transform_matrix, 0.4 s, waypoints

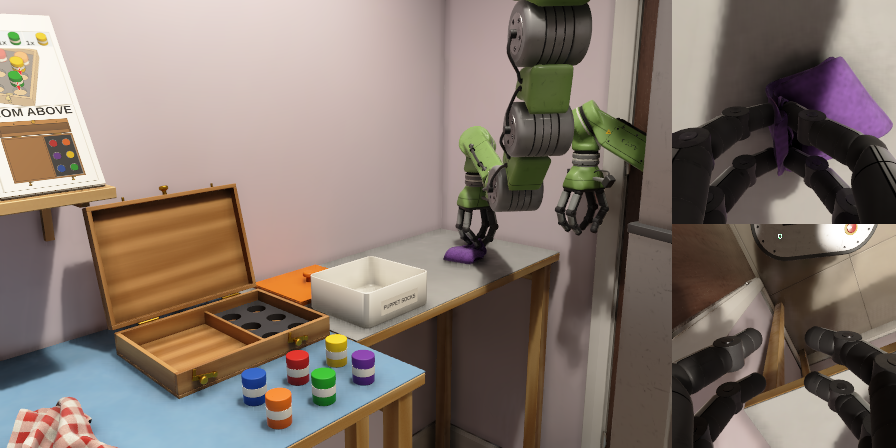R 291 -129 110, 0 0 -100, 8 100 0, 29, tips 18 -22 147, 18 22 146, -18 23 146, -18 -22 146. L 489 29 48, -1 0 -100, 14 99 0, 0, tips 20 4 146, 18 -12 146, -18 -10 146, -18 6 147. Base. Camera -759 970 473, 89 -39 -24, -41 -91 -3
right matrix: -0.997 0.077 0.002 0.291 0.077 0.997 0.001 -0.129 -0.002 0.001 -1.000 0.110; gripper: 0.029; thumb: 0.018 -0.022 0.147; index: 0.018 0.022 0.146; middle: -0.018 0.023 0.146; ring: -0.018 -0.022 0.146
left matrix: -0.990 0.138 -0.010 0.489 0.138 0.990 -0.002 0.029 0.009 -0.003 -1.000 0.048; gripper: 0.000; thumb: 0.020 0.004 0.146; index: 0.018 -0.012 0.146; middle: -0.018 -0.010 0.146; ring: -0.018 0.006 0.147
base: 0.000 0.000 0.000

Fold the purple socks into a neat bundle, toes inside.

right matrix: -0.997 0.077 0.002 0.290 0.077 0.997 -0.001 -0.128 -0.002 -0.001 -1.000 0.110; index: 0.018 0.023 0.147; middle: -0.018 0.022 0.146
left matrix: -0.989 0.147 -0.002 0.489 0.147 0.989 -0.001 0.027 0.002 -0.001 -1.000 0.040; thumb: 0.019 -0.023 0.129; index: 0.018 0.025 0.122; middle: -0.018 0.028 0.122; ring: -0.018 -0.032 0.120
